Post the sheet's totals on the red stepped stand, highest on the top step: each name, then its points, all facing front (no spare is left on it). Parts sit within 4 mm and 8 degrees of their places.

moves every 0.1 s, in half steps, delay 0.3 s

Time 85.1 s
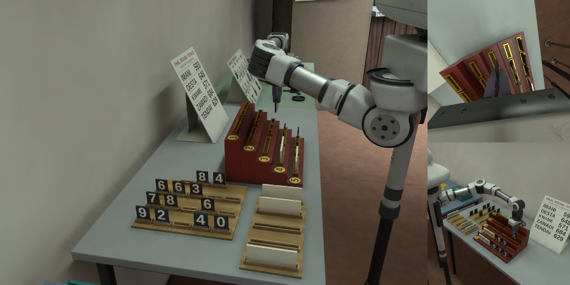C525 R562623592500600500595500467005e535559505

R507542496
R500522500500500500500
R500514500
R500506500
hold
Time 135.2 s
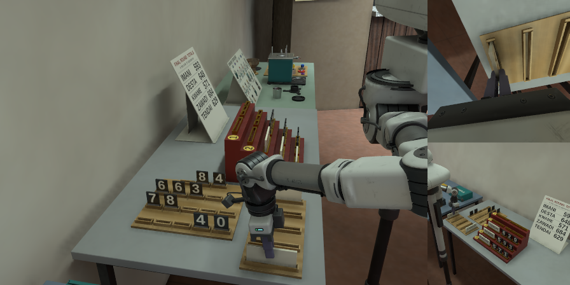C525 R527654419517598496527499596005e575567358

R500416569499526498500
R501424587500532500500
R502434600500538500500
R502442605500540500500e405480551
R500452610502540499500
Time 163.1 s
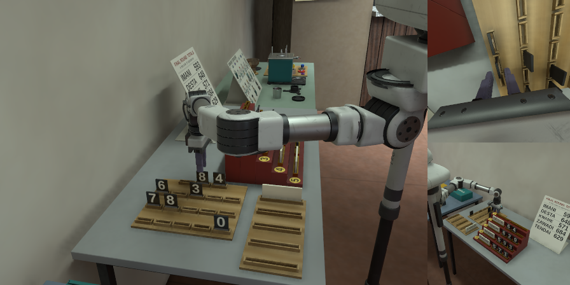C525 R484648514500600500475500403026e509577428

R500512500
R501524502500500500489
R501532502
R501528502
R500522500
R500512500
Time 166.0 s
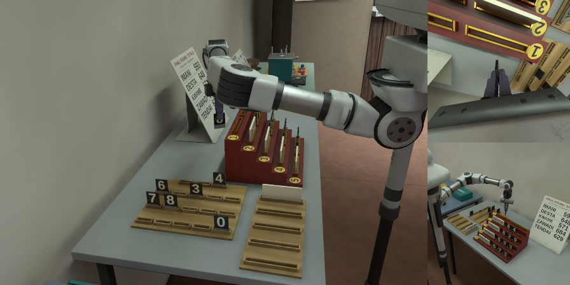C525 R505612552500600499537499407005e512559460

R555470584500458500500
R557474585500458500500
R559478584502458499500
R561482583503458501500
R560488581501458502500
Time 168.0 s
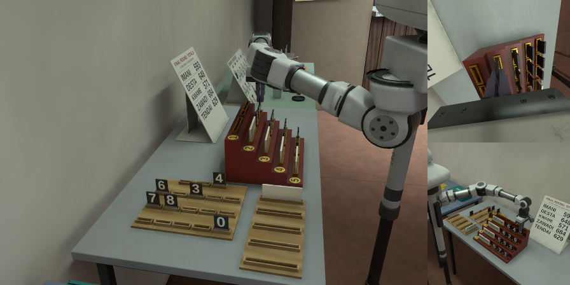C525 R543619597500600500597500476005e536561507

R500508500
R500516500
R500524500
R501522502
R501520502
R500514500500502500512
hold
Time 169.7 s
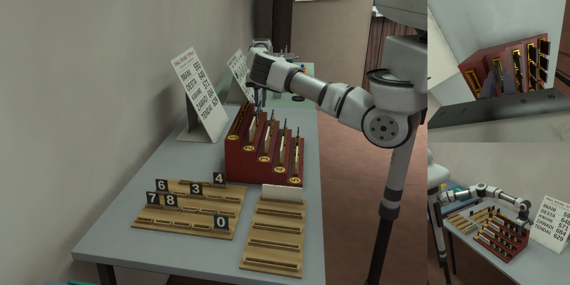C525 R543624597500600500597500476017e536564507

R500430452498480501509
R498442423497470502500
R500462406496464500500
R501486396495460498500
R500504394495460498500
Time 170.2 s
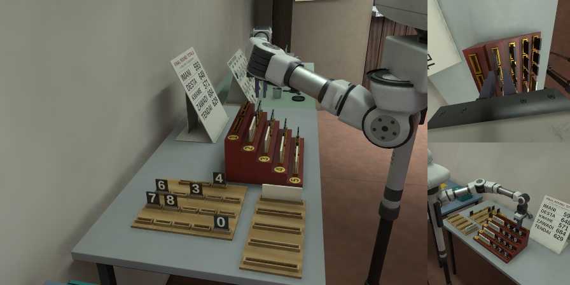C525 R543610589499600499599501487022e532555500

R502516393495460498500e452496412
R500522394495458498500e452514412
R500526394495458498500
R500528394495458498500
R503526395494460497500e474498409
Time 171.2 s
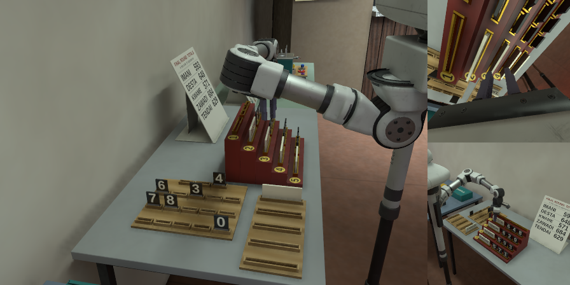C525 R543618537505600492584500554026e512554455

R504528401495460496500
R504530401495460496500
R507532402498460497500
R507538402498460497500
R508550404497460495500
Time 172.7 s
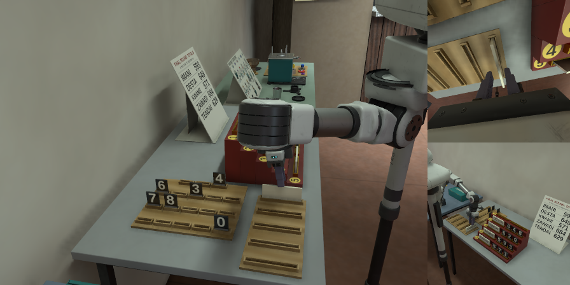C525 R545647487517598496526500596026e519563404

R501512502
R503524501500500500489
R503532501
R501528502
R500520500
R500514500
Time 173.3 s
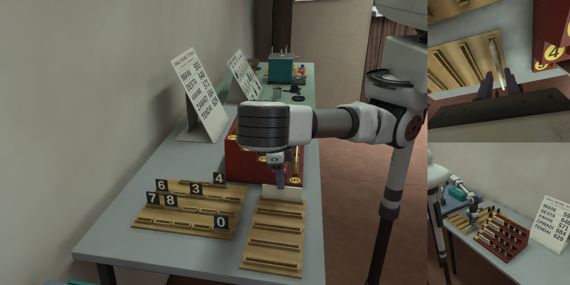C525 R546650487517598496526500596026e518565405

hold
hold
hold
R500500500500500500485
hold
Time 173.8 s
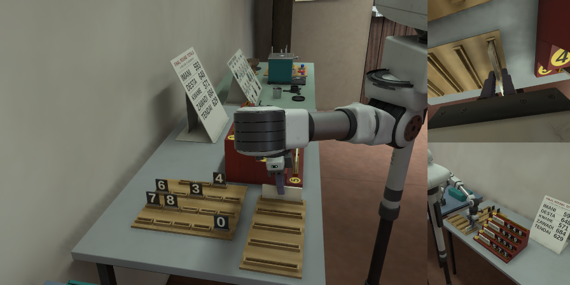C525 R546654487517598496526500596015e518567406

hold
hold
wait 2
R500478500
R498452501
R493422508500508500500
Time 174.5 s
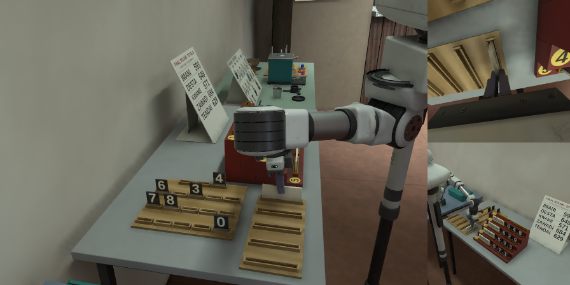C525 R546654487517598496526500596005e518567406

R490406519500518500500
R485402534500530500500
R478408542498536501500
R474418547497540499500
R475426549499540498500
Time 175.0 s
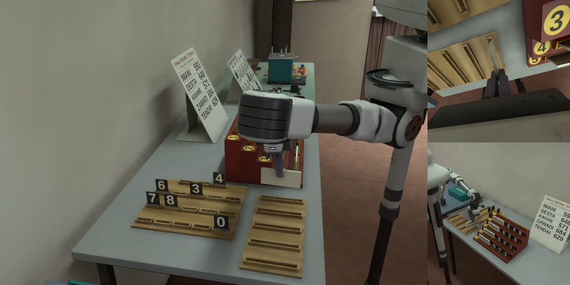C525 R544636490516599494537499593005e519557407

R475434549500540500500e484492553
R475438549500540500500e485494555
R474444551500540500500
R474446551500540500500
R472450552500540500500
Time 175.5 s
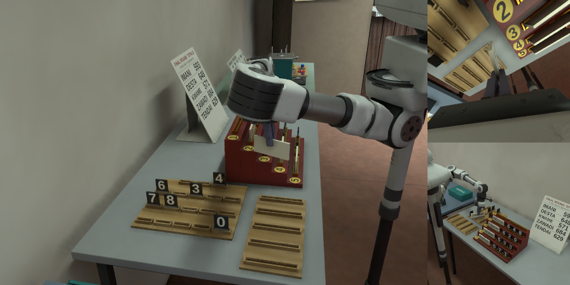C525 R537616504513598488569500573005e516553420

R473454554500540500500
R473458554500540500500
R473460554500540500500
R472462557500540500500
R473466559501540502500
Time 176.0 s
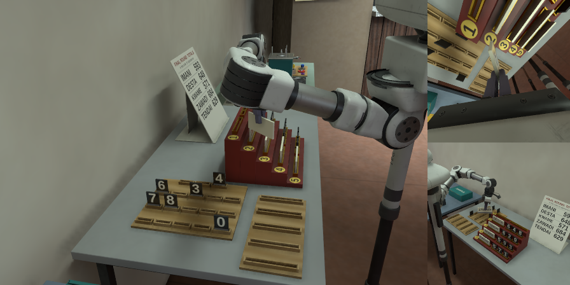C525 R530604517508598484590500545005e514550435

R473472559501542502500
R472476557500540500500
R472482560500540500500
R472490560500540500500
R473506559501540502500
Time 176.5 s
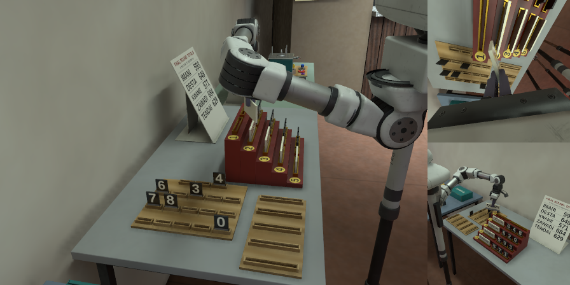C525 R524596532502598482599500511005e514550450

R474524556500538500500
R478544547500532500500
R483556535500524500500
R491552517
R497538506503504501500
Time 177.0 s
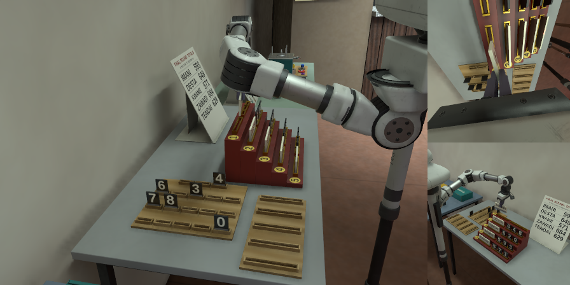C525 R518600544497598482598499481005e514554464

R500522500
R502514499
hold
hold
hold
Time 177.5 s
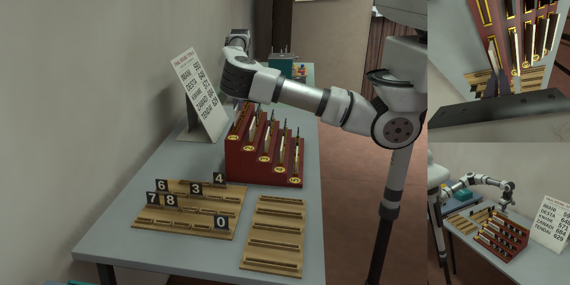C525 R517609546496599484597500476005e513558466

R500510500
R500520500
R499528498
R499526498
R500522500
R501516502500500500512
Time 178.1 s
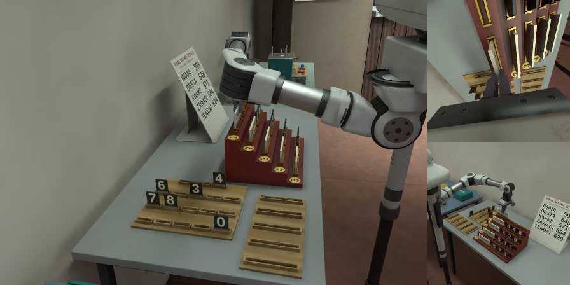C525 R517613546496599483597500476005e513560465

hold
hold
hold
hold
hold
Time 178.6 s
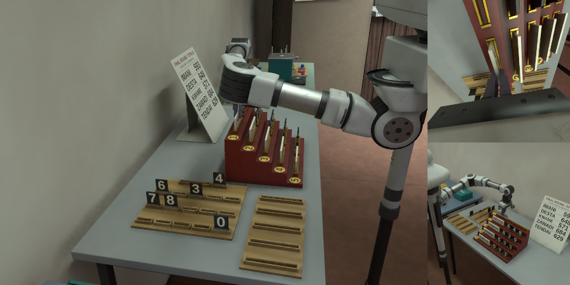C525 R517616546495599484597501476005e513561465

hold
hold
R499478498
R495454498
R477432497502508499500
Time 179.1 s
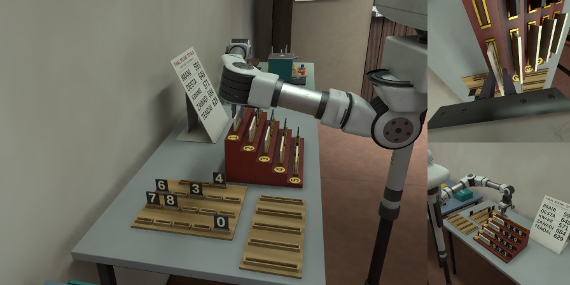C525 R517616546496599483597500476017e513561465

R455432493502520499509
R429450485503530498500
R416474481503536498500
R411500477503540498500
R416516474503542498500
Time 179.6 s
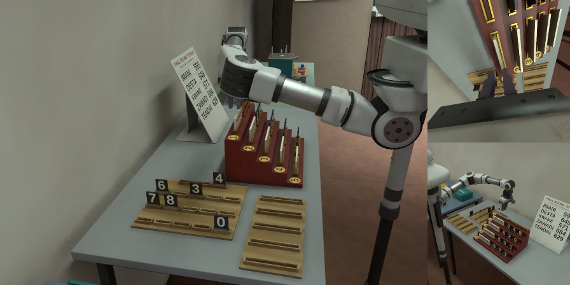C525 R509603545495599485594500465017e514556463

R422528468503542498500
R427534465503540498500
R434538464503540498500
R437536462503542498500
R442536459502542496500
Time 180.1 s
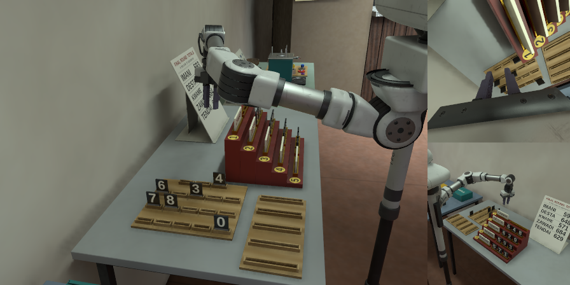C525 R490605539493599490578500437026e511560455

R446536457502542496500
R448536456502540496500
R449534455502540496500
R452532456501540497500
R455532457501542497500
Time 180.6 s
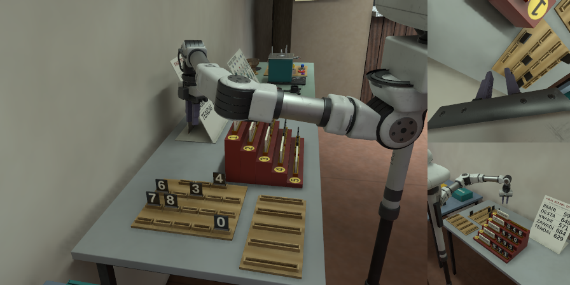C525 R475615529493600496551500414026e509566445

R456532454502542496500
R459534452502542495500
R459536452500540496500
R460542454500540496500
R461550455500540496500
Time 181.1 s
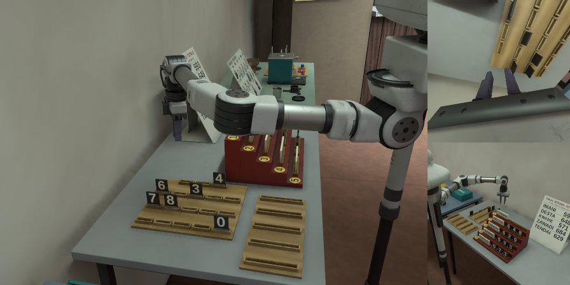C525 R462624516496600500514500401026e508572437

R464558456500540496500
R470566464499534498500
R480568472499524498500
R490558487500514500500
R494542494500504500500
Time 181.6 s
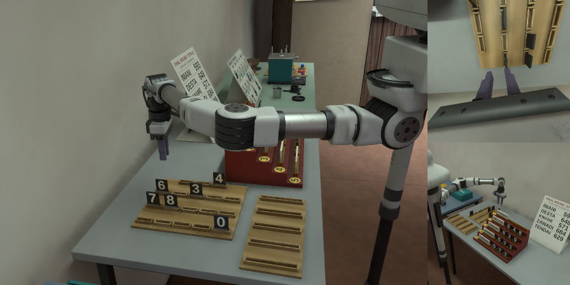C525 R453637505500600500481500402026e508579433

R500524500
R500514500
hold
R500502500
hold
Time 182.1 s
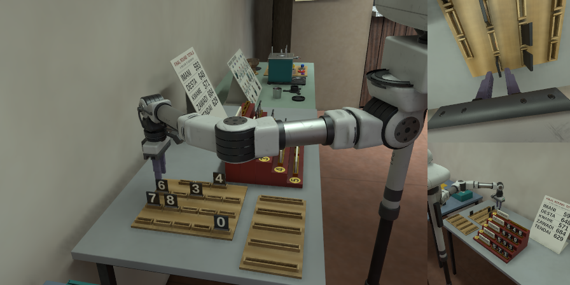C525 R452646504500600500475500403026e509584433

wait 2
R500512500
R500526500500500500489
R500534500
R498530501
R500522500
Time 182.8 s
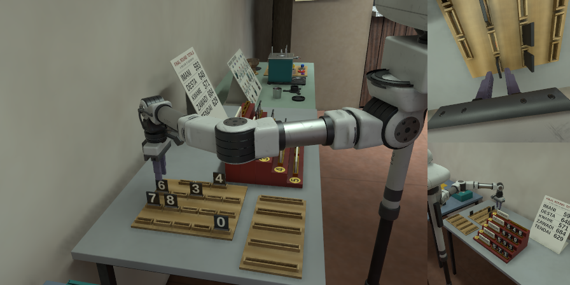C525 R452648504500600500476500403026e509585433

R500514500
hold
hold
hold
R500500500500500500485
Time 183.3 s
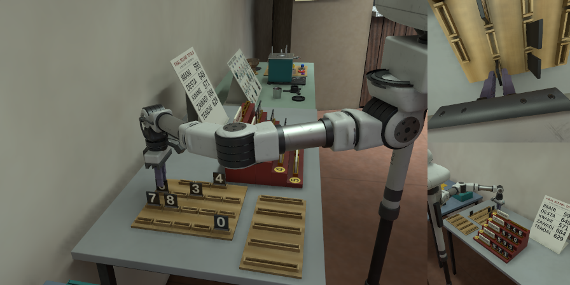C525 R451654503500600500476500403015e509588433

hold
hold
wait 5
R500478500
R503452501
R513422506500496500500e498470497
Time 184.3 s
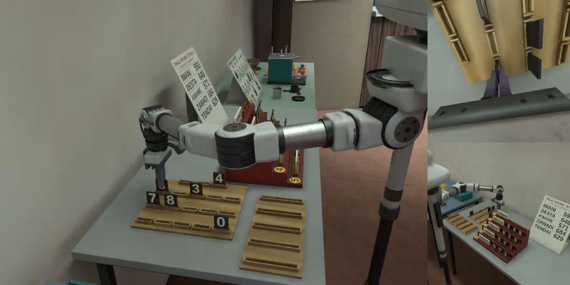C525 R451654504500600500476500403005e509588433

R527408515500490500500
R543406526500480500500
R556412535500474500500
R568416542500470500500
R573420548500468500500
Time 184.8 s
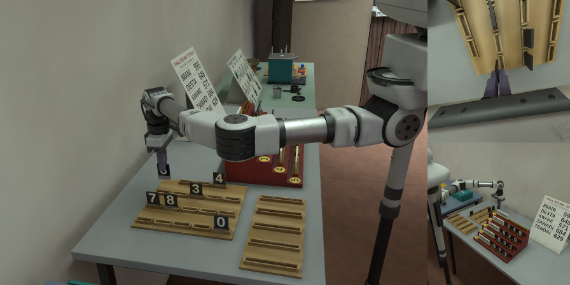C525 R456636506500600500482500402005e509580432

R576428553499464498500
R577434555499462498500
R575440556500460500500
R574444557502460499500
R570450559502460499500
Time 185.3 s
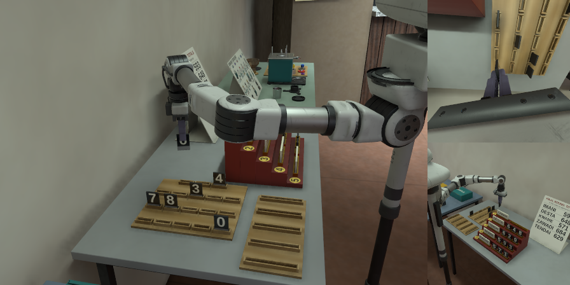C525 R476615520500600500515500401005e509570435

R568454560500460500500
R566460559500460500500
R562462561500460500500
R560466561502460499500
R556468562500460500500
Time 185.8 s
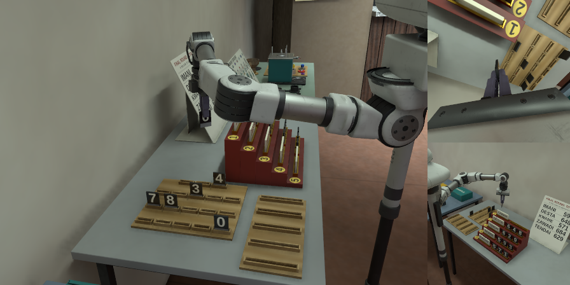C525 R492604533499600500544500410005e510562445

R553474562500460500500
R552476563500460500500
R550480564502460499500
R550484564502460499500
R546492566500460500500
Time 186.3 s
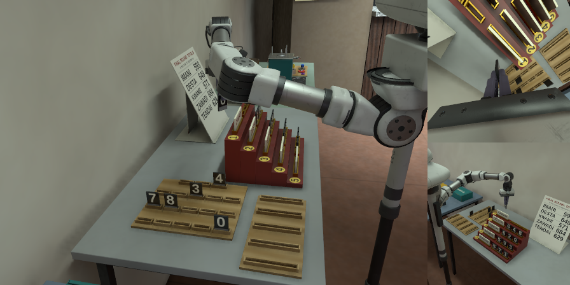C525 R508596550500600500575500434005e513555460

R545500567500460500500
R544516569501460502500
R542534566501462502500
R535552554502468499500
R523560537502478499500
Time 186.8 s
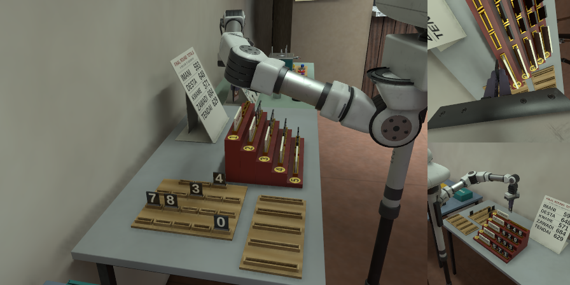C525 R518596565500600500592500460005e518553476

R511554519502488499500
R504540507
R500524500500500500500
R499514498
R500506500
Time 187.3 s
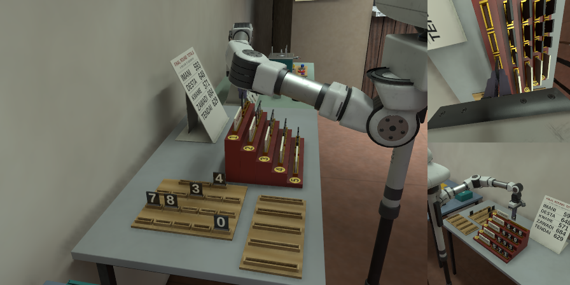C525 R523608573501600500597499477005e519558483

hold
hold
hold
R498508501
R498516501
R498522501
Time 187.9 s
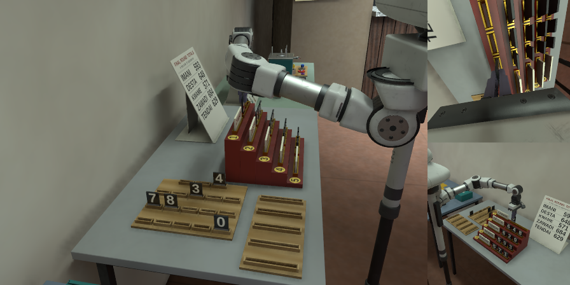C525 R523610573500600500597500476005e519559483

R500522500
R499518498
R500514500501500502512
R500506500
hold
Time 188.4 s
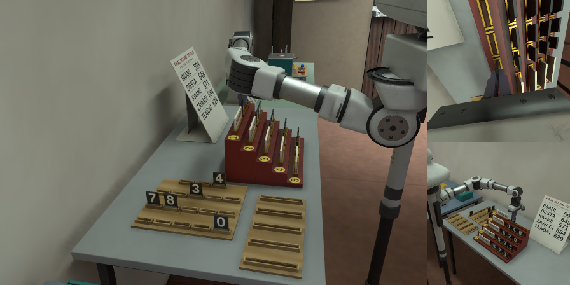C525 R523615573500600500597500476005e519561483

hold
hold
hold
hold
hold
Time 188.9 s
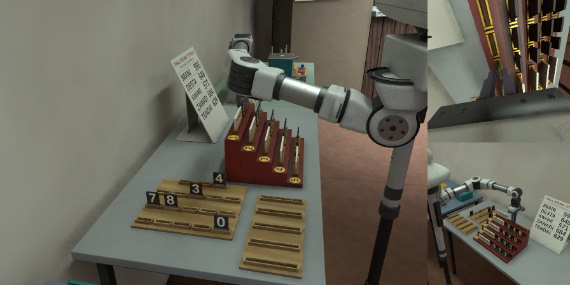C525 R523616573500600500597500476017e518562482

R500476500
R498450497500502500500
R485424486500510500500
R466416469497522499509
R447422454500532500500
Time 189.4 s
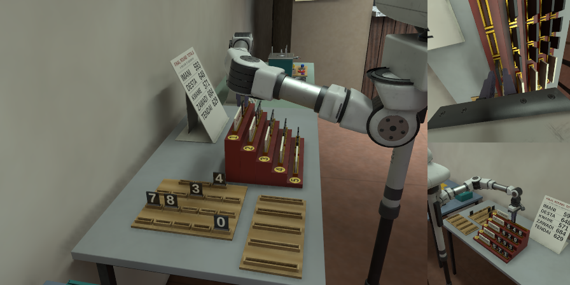C525 R523611573500600501597500476017e519559482

R438436443500538500500
R431454438500540500500
R428464437497542499500
R428474437499542498500
R427480436500542500500
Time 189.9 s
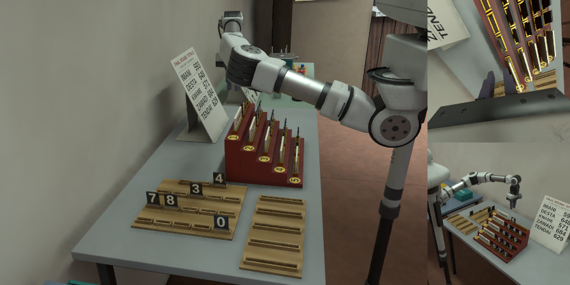C525 R510594562500600500587500451026e517552473

R423486433500542500500
R422492431498542501500
R423502429498542501500
R424512426500542500500
R425526421500542500500
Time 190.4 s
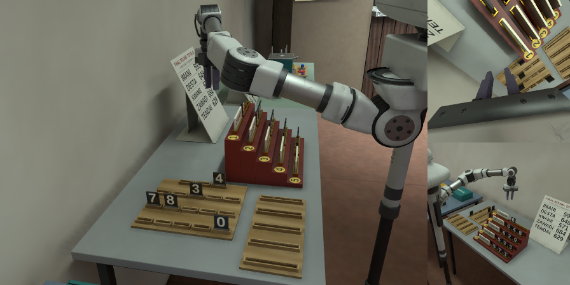C525 R491589546500600500564500423026e514552460

R429540416500540500500
R437552414500538500500
R444560412500538500500
R451566410498536501500
R461572412498534501500
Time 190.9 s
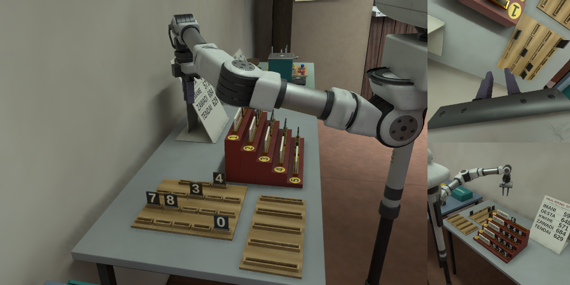C525 R473596526500600501533501406026e510558445

R470576411500532500500
R475580411500532500500
R480582412500532500500
R484584415500532500500
R490588418499532498500
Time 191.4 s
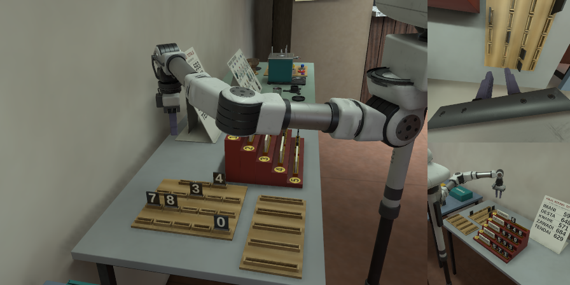C525 R464614503500600500504500400026e510568426

R493590423497530499500
R495586443500524500500
R497578463500514500500
R499560482500506500500
R499542494
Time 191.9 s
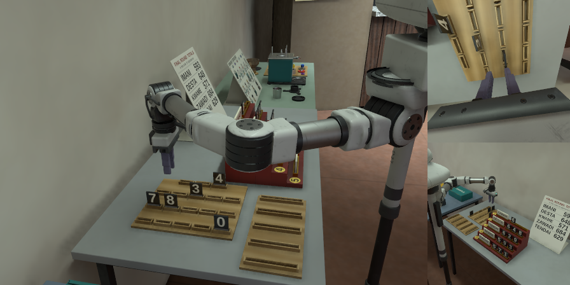C525 R461636484500600500478500402026e514580410

R500524500
R501514502
hold
hold
R500500500
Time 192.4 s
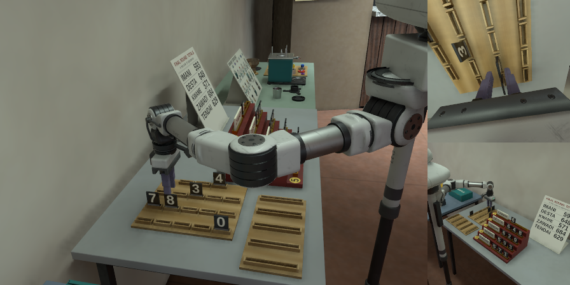C525 R461647482500600500476500403026e515585409

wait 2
R498512501500502500500e502512499
R497524499500502500489e501522502
R499534498e501522502
R500530500
R500522500
R500514500
